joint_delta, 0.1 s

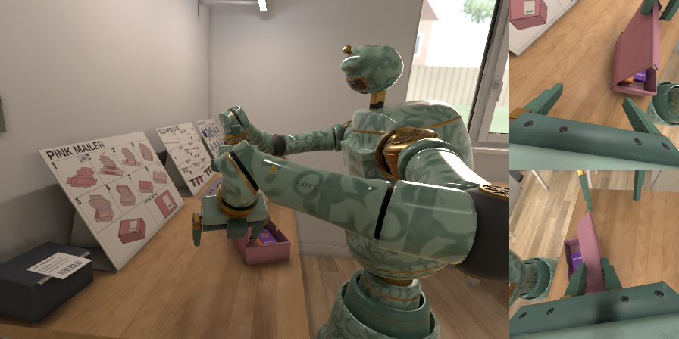R joints 91 -2 -62 76 125 -104 -6, 485 147 155, -23 53 -81, 92 40 0, 29. L joints 74 82 -58 112 133 -79 -21, 488 327 109, 22 -54 -81, -92 -39 1, 110. Torso joints 204. Base. Camera 390 821 377, 9 -97 -24, -99 -11 5

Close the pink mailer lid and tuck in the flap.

R502513482538500494527499 L495420489457436511526501 B500500500
